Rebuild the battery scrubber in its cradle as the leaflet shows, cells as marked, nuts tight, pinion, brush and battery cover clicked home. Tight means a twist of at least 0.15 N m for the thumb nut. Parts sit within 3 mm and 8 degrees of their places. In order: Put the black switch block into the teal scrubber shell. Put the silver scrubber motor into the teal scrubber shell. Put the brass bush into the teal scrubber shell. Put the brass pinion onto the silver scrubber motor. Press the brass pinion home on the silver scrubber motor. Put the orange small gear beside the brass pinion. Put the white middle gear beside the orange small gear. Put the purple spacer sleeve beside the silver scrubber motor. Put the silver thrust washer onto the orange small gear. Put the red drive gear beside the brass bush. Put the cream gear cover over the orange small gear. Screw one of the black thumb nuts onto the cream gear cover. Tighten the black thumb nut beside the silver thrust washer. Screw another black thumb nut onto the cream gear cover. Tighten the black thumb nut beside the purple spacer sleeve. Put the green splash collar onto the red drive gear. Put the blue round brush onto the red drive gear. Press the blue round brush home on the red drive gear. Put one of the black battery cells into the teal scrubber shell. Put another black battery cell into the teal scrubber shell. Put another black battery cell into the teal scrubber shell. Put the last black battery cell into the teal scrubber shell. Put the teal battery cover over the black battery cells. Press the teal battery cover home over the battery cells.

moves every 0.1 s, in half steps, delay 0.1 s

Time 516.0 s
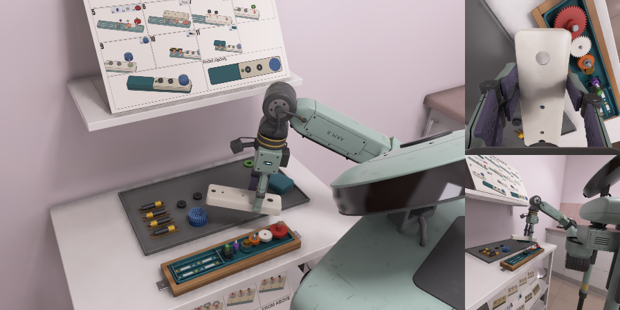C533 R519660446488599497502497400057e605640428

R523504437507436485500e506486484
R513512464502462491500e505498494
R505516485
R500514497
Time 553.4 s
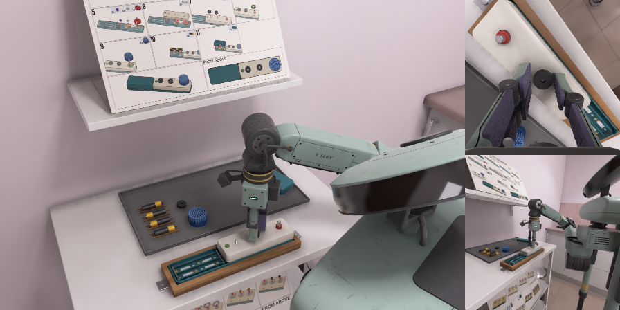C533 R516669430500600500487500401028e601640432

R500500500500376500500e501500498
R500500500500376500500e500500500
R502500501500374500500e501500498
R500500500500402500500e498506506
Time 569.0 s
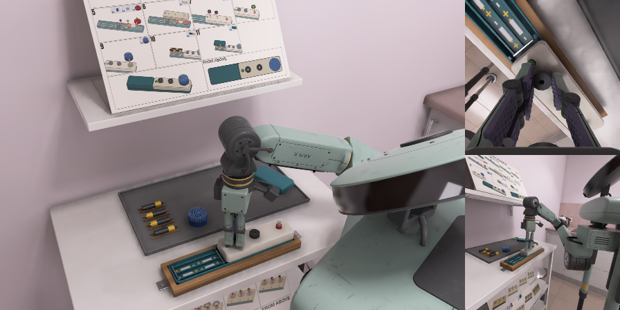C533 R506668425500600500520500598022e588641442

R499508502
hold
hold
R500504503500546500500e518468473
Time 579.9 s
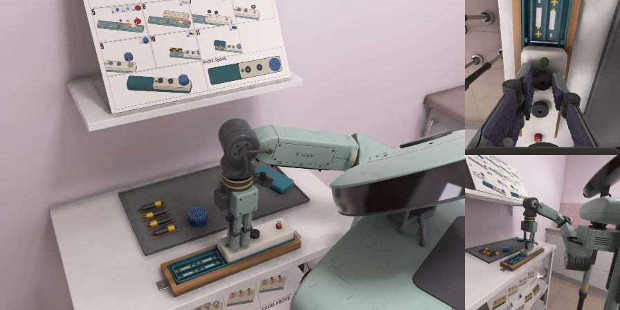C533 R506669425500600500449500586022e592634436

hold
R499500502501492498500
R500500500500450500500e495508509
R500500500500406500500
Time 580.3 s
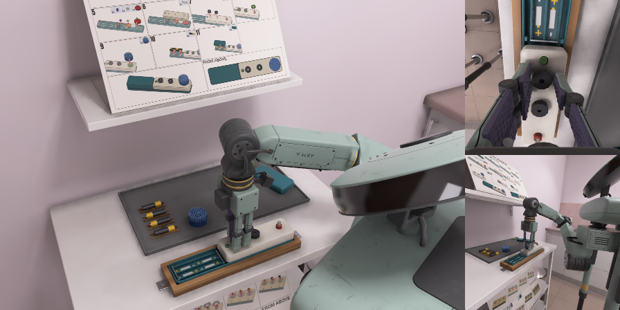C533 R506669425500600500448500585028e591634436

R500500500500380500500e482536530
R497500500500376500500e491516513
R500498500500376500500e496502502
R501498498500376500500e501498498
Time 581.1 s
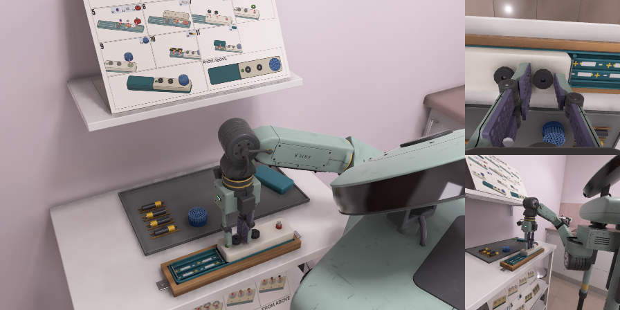C533 R506669425500600500419500441028e589640440

R501500498500374500500e497500500
R500500500500376500500e500500500
R500500500500376500500e499502502
R500500500500374500500e501498498
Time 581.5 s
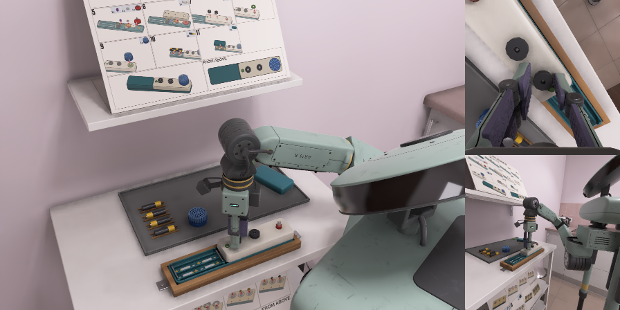C533 R506669425500600500494500400028e589640440

R500500500500376500500e501500498
R500500500500376500500e501500498
R500500500500374500500e499502502
R500500500500376500500e500500500
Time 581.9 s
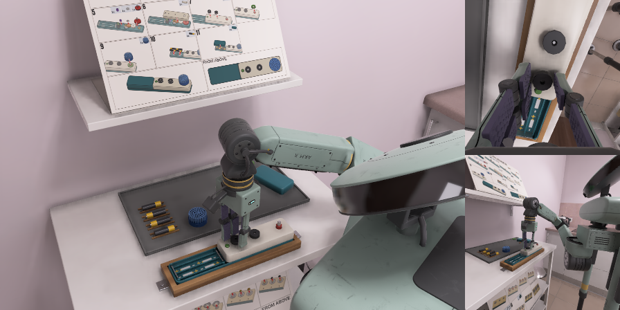C533 R506669425500600500574500433028e589640440

R502500501500374500500e500500500
R502500501500376500500e501500498
R500500500500376500500e498498499
R500500500501374498500e498496499
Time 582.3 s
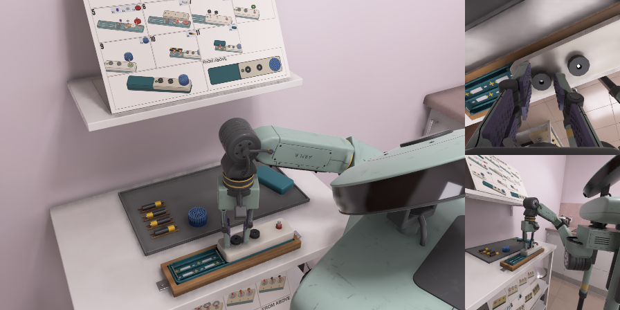C533 R506669425500600500599500516028e589640440

R499500502501374498500e497498500
R500500500500374500500e496506505
R500500500498374499500e487524518
R500500500500386500500e471544533
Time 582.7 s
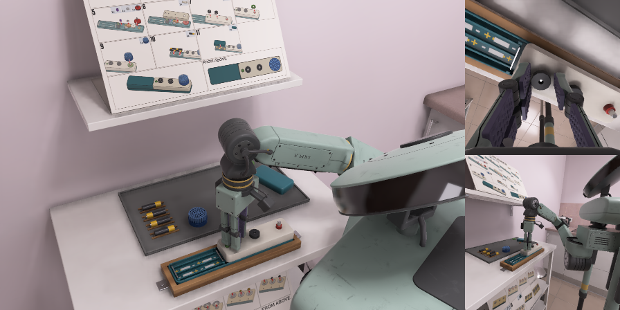C533 R506669425500600500549500587028e589640441

R499502502500426500500
R500502500500468500500
R500500500
hold
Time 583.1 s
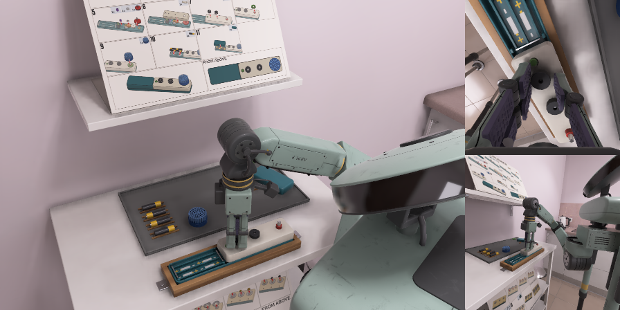C533 R506669425500600500496500600028e585647446

R500500500500500500487
hold
hold
hold
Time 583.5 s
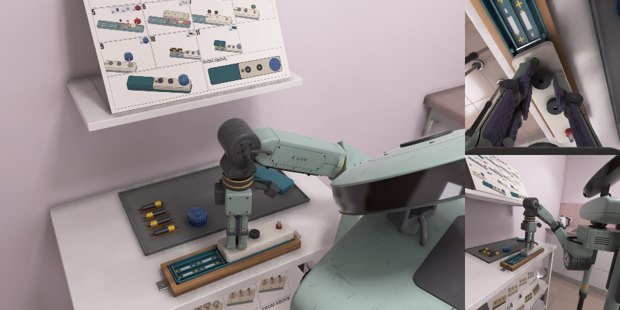C533 R506669425500600500495500600024e585647446

hold
hold
hold
R499500502500502500490
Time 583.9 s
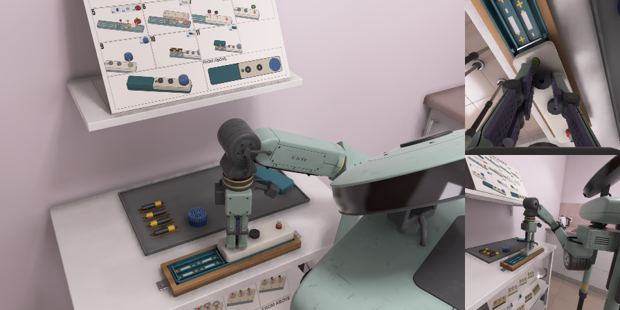C533 R506669425500600500496500600022e585647446

R499500502500510500500
R499500502500550500500e521464476
R500500500500594500500
R500500500502620501500
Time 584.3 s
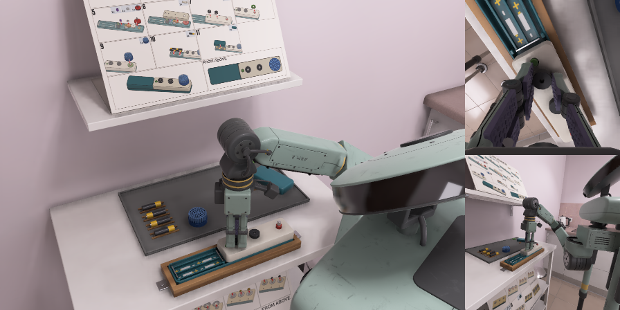C533 R506669425500600499509500600022e586645444

R499500502503628500500e524450460
R500500503500626500500e509482484
R500500503500624500500e501496496
R500500503503624500500e500500500
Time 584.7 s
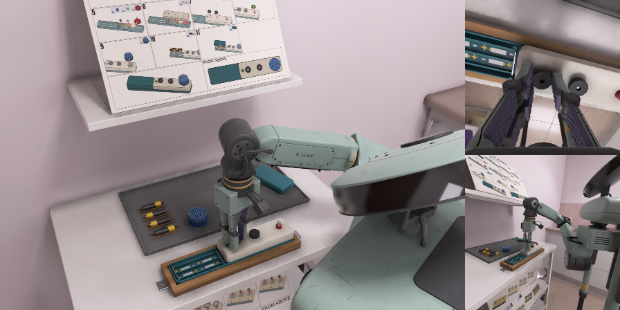C533 R506669425500600499582500557022e591635437

R500500503503626500500e501500498
R500500503502626501500e503502500
R500500503502626501500e503502500
R500500503502626501500e502504501
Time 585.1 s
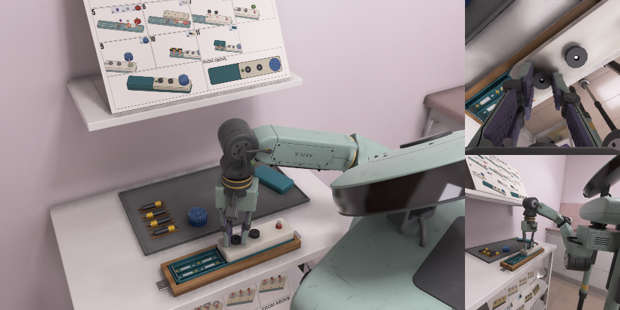C533 R506669424501600499596499473022e591634436

R500500503502626501500e503502500
R502500504503626500500e503502500
R502500504503624500500e501500498
R503500503503624500500e500502500
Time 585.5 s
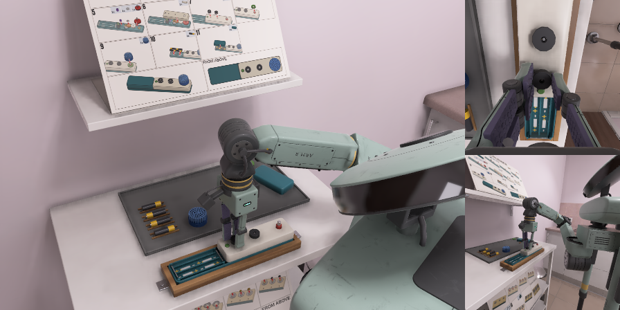C533 R506669424500600499539499408022e591635437

R503500503503626500500e501498498
R503500503501626498500e503500500
R503500503500626500500e501500498
R502500501500626500500e500500500
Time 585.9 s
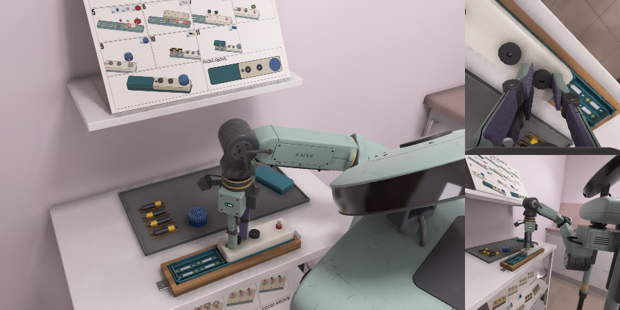C533 R505669425500600500454500411022e591635437

R502500501500628500500e499502502
R502500501500628500500e500500500
R502500501500628500500e499502502
R502500501500624500500e500500500
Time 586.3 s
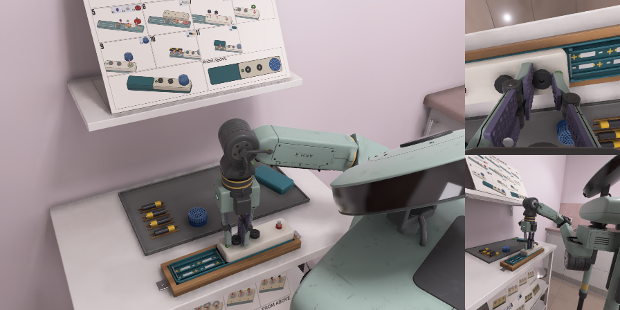C533 R506669425500600500402500481022e591635437

R502500501500624500500e499502502
R502500501500624500500e501500498
R502500501500618500500e497506503
R500500500500578500500e498508506
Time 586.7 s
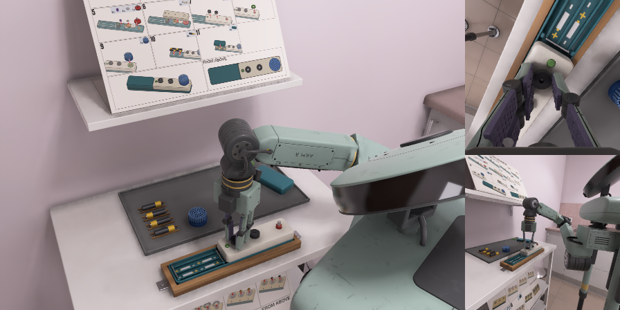C533 R506669425500600500423500564022e591635437

R500500500500530500500
hold
hold
R499500502500500500510
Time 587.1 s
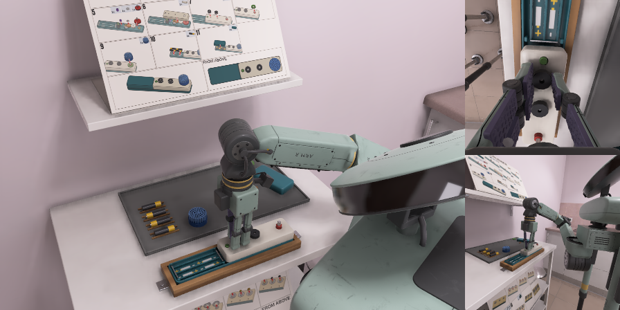C533 R506669425500600500450500586022e591636437

R499500502500500500506
hold
hold
R501498498500492500500e501498498
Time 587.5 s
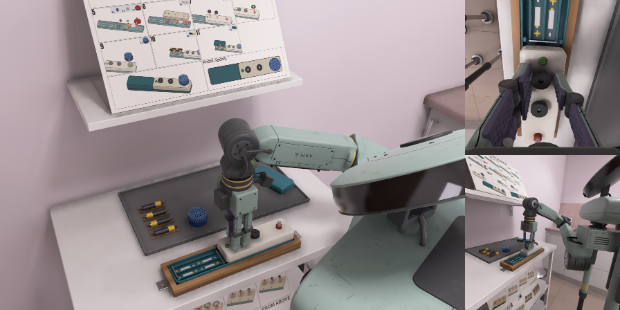C533 R506669425500600500450500586028e591636437

R501498498500450500500e499506504
R500500500500404500500e494516513
R500500500500382500500e486528522
R498500499500378500500e490518515
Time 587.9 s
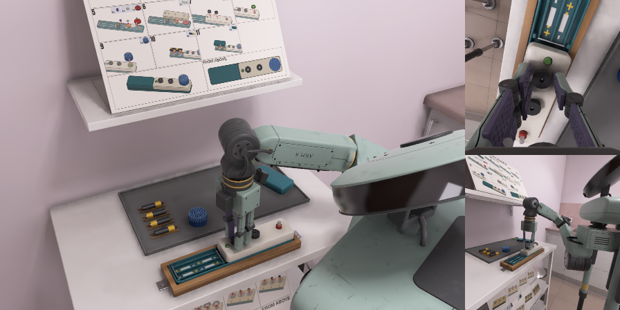C533 R506669425500600500424500564028e590637438

R500500500500376500500e495508506
R500500500500372500500e501498498
R500500500500376500500e500500500
R500500500500376500500e501498498
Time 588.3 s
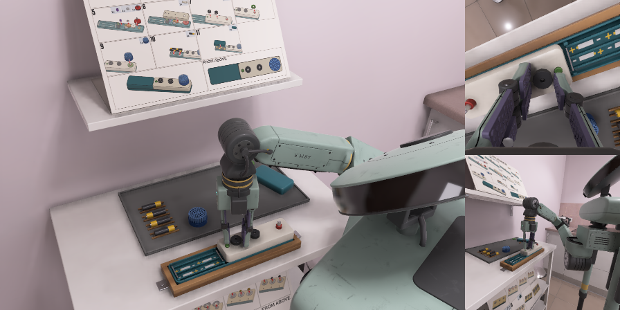C533 R506669425500600500402500481028e589640440

R500500500500374500500e499502502
R500500500500374500500e501498498
R500500500500374500500e499502502
R501500498500376500500e501498498
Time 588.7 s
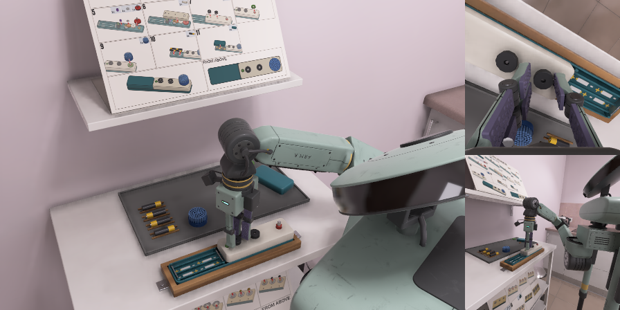C533 R506669425500600500453500412028e589640440

R500500500500374500500e499502502
R500500500500374500500e501498498
R500500500500376500500e500500500
R500500500500376500500e501498498
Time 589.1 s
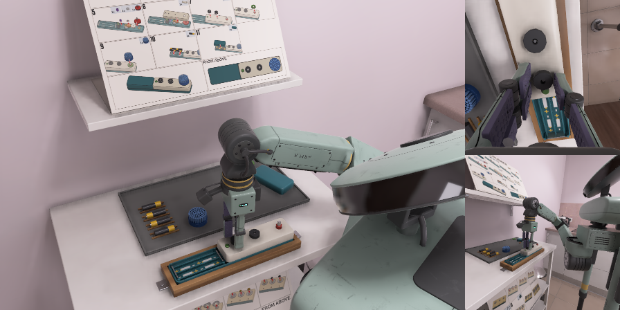C533 R506669425500600500539500408028e589640440

R500500500500374500500e499502502
R502500501500376500500e500498497
R502500501500374500500e500502500
R500500500500378500500e501498498
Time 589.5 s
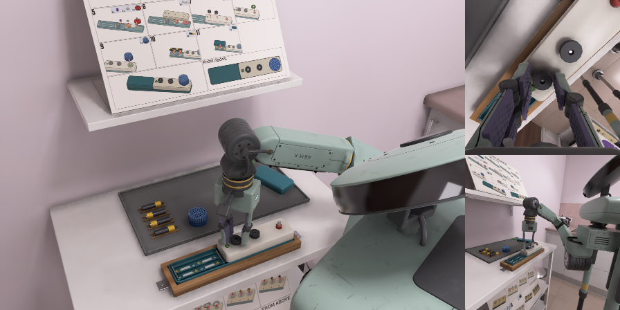C533 R506669425500600500596500473028e589640440

R500500500500376500500e497500500
R500500500500374500500e500496497
R500500500500376500500e497500500
R500500500500376500500e492506506
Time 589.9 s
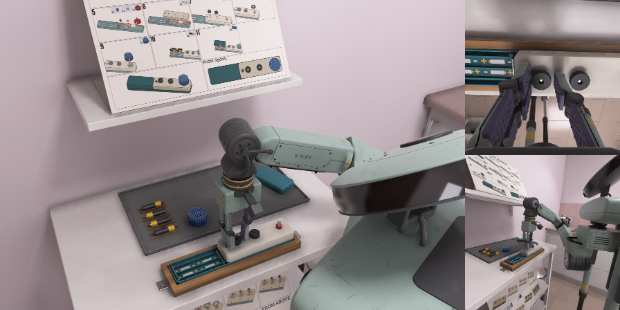C533 R506669425500600500582500557028e589640440

R500500500500374500500e482532524
R499500502500384500500e482528521
R499500502500424500500
R500500500501472498500
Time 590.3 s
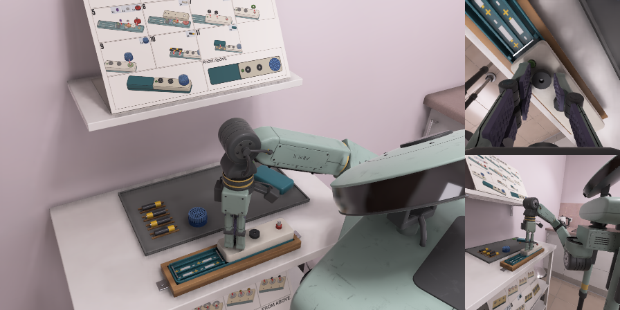C533 R506669425500600500509500600028e587644443

hold
R500500500500500500500
hold
R500500500500500500487
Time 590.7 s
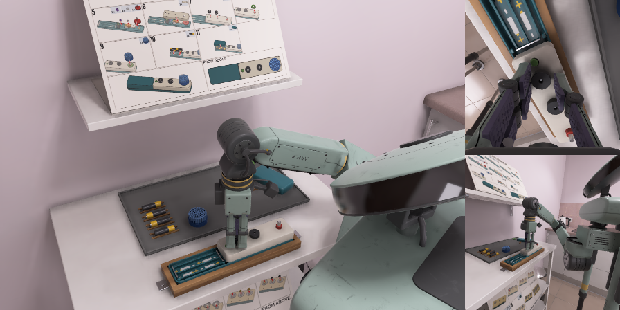C533 R506669425500600500496500600028e586645444

hold
hold
hold
hold
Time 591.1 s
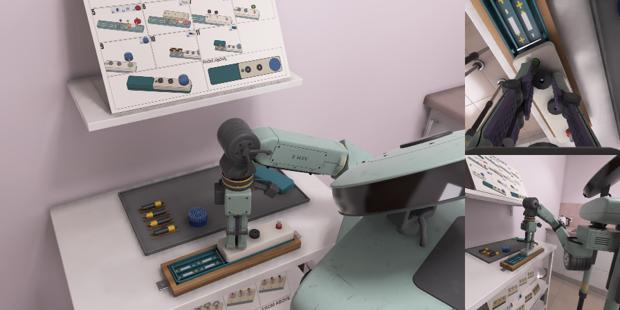C533 R506669425500600500496500600023e586645444

hold
hold
R502500501500500500490
R502500501500508500500e507490492
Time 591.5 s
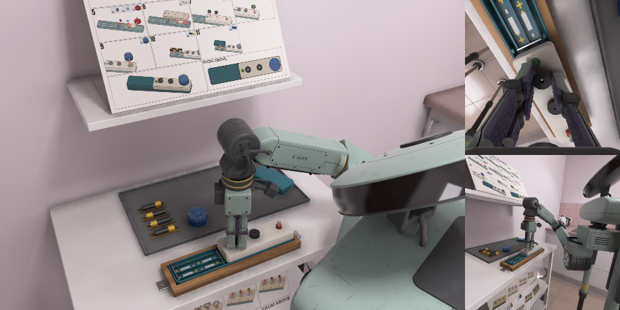C533 R506669425500600500496500600022e586645444

R502500501500550500500e524464473
R502500501500594500500
R502500501500622500500e528446455
R502500501500628500500e515470473
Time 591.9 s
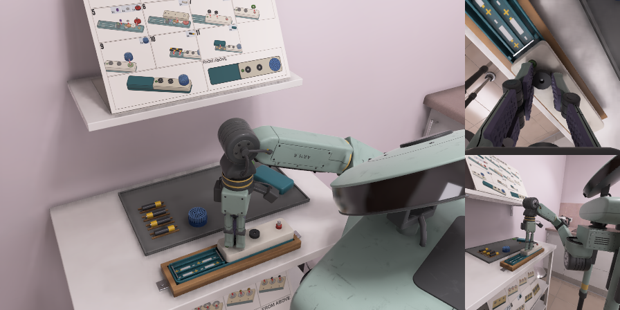C533 R506669425500600500528500596022e589639440

R502500501500626500500e505490491
R502500501500628500500e501498498
R502500501500628500500e500500500
R502500501502626501500e499504502
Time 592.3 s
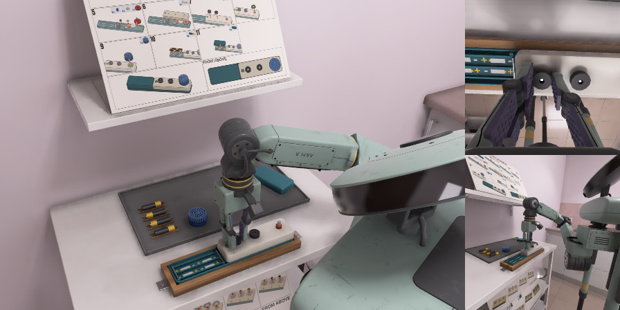C533 R506669425500600500592500538022e591635436

R502500501502626501500e500502500
R500500503500628500500e500502500
R500500503500626500500e501498498
R500500503500626500500e500502500
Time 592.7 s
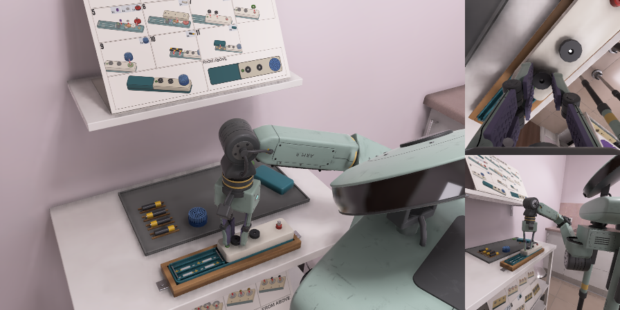C533 R506669424500600500588500452022e591635437

R500500503503628500500e501498498
R500500503503630500500e499502502
R500500503503628500500e501498498
R500500503500624500500e501500498
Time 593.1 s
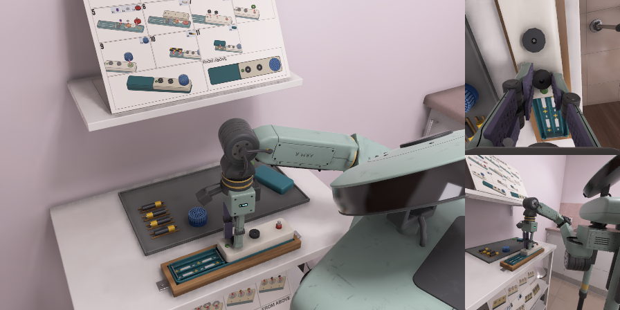C533 R506669424500600500518499402022e591635437

R500500503500628500500e500502500
R500500503501628498500e502500501
R502500501501626498500e502502501
R502500501501628498500e503500500
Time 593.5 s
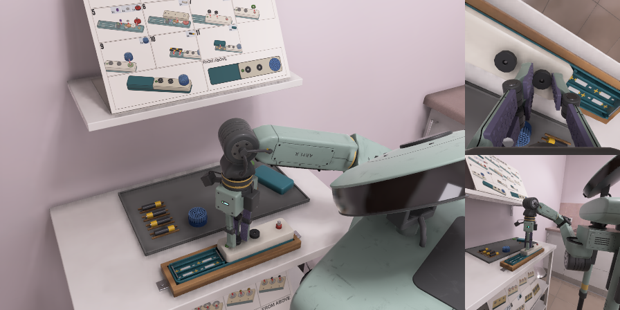C533 R506669424500600499435500424022e591635437

R502500501501626498500e500500500
R502500501500626500500e501498498
R502500501500626500500e500500500
R502500501500628500500e500500500
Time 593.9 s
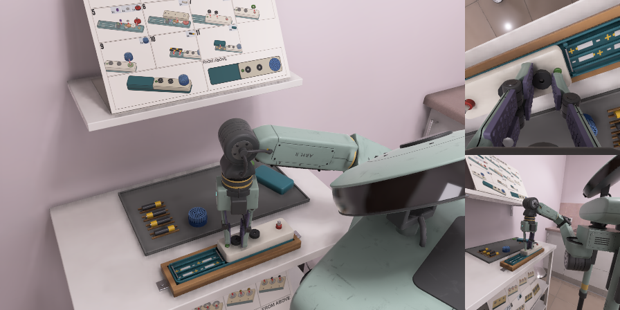C533 R506669425500600500400500502022e591635437

R502500501500626500500e500502500
R502500501500618500500e499504502
R502500501500578500500e497504503
R502500501500530500500
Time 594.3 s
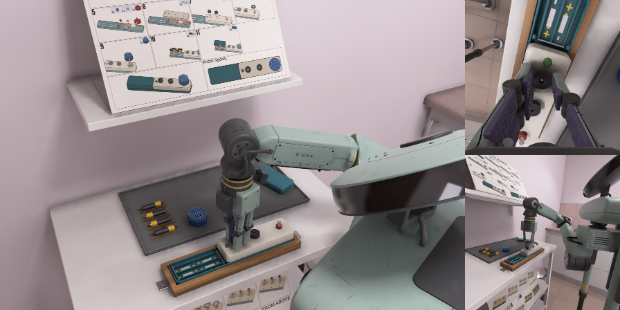C533 R506669425500600500438500579022e591635437

hold
hold
R502500501500498500510
R502500501500498500506
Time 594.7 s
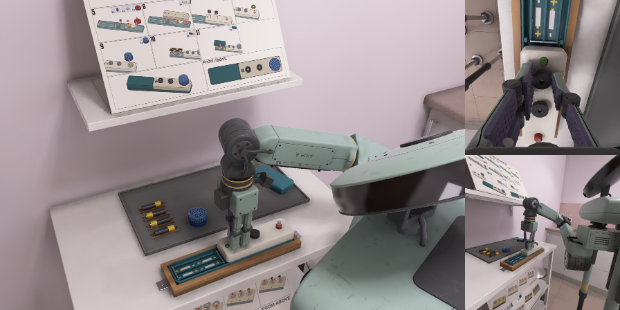C533 R506669425500600500450500586022e591635437

hold
R500500500500500500500
R500500500500492500500
R500500500500452500500e496504505
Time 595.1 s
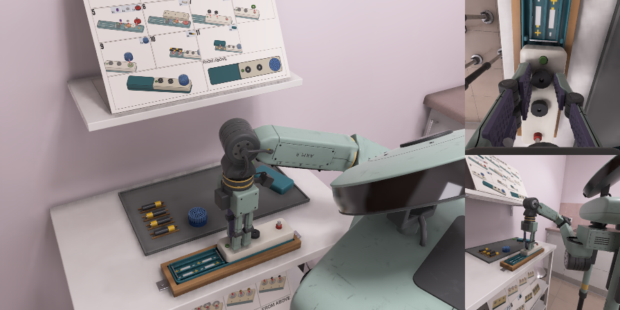C533 R506669425500600500449500586028e591635437

R498500499500406500500e488520516
R498500499500382500500e486524519
R498500499500378500500e490518515
R500498500500376500500e496504505
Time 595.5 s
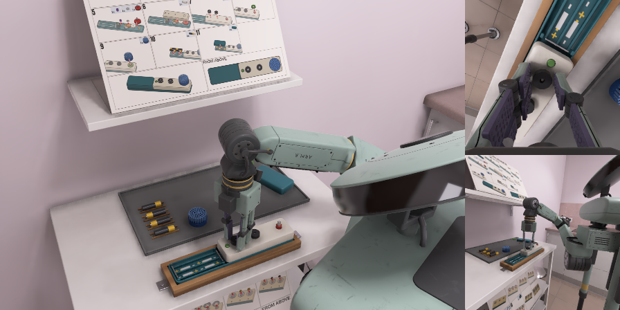C533 R506669425500600500412500548028e590639440

R500500500500378500500e499500502
R500500500500376500500e499502502
R500500500500378500500e499502502
R500500500500376500500e500500500
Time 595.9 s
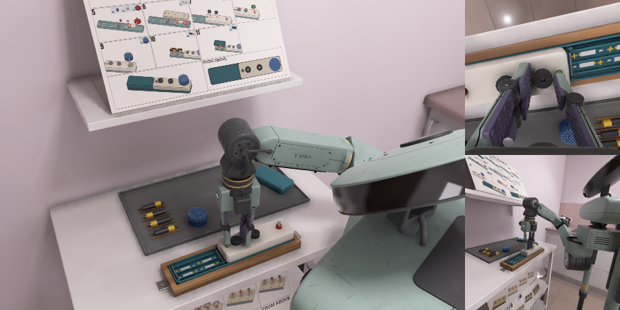C533 R506669425500600500407500463028e589640440

R500500500500376500500e501498498
R501500498500378500500e501498498
R501500498500378500500e501498498
R500500500500376500500e501498498
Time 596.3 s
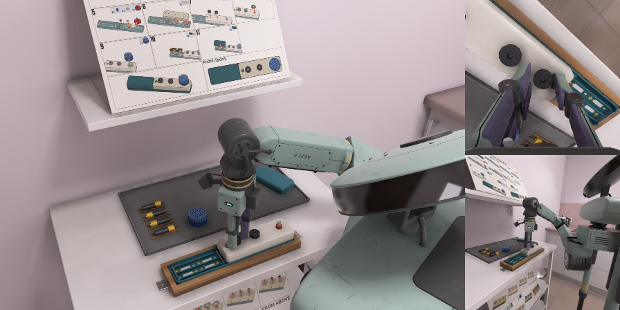C533 R506669425500600500470500405028e589640440

R500500500500376500500e501500498
R500500500500378500500e500500500
R502500501500376500500e501498498
R502500501500378500500e501498498
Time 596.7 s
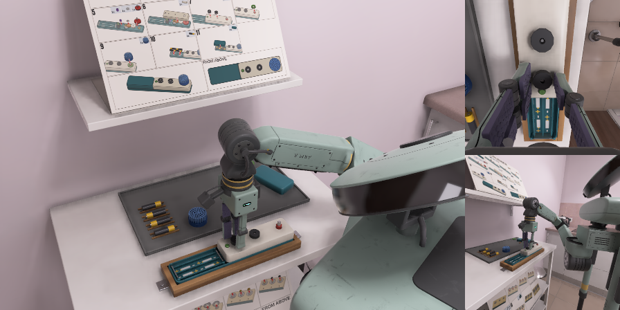C533 R506669425500600500554500416028e589640440

R500500500500386500500e504496495
R500500500500428500500e502494494
R500500500500470500500
hold
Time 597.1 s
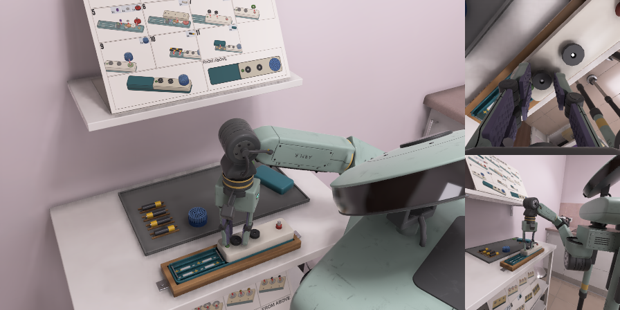C533 R506669425500600500597500475028e590639440

hold
R500500500500500500487
hold
hold
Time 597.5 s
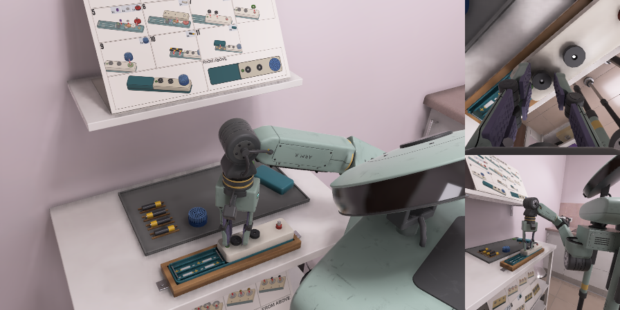C533 R506669425500600500597500477027e590639440

hold
hold
hold
hold
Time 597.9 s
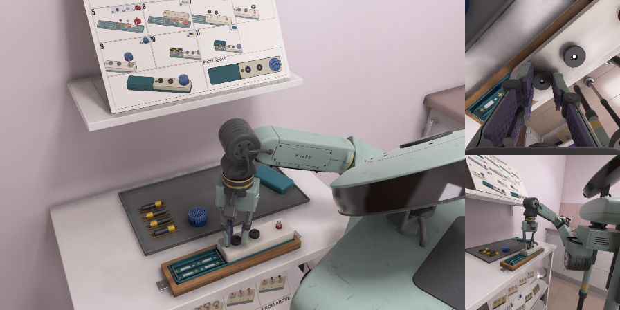C533 R506669425500600500597500477022e590639440

R500500500500500500490
R500500500500508500500
R500500500500548500500
R500500500500594500500e514472478
